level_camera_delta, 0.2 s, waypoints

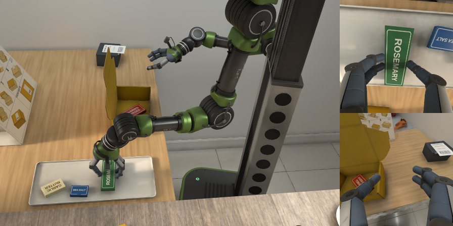R -39 926 1467, -88 47 4, 5 0 100, 69, tips 0 -44 145, 12 43 147, -12 43 147. L -172 1058 913, 0 100 0, -100 0 -9, 45, tips 0 30 145, 12 -32 147, -12 -32 147. Base. Camera 1096, 3 64 77, 100 -5 0

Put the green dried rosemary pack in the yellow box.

R500500500500500500501t500500500i500500500m500501500 L502456503500501500485t500492498i500506499m500508499 B500500500
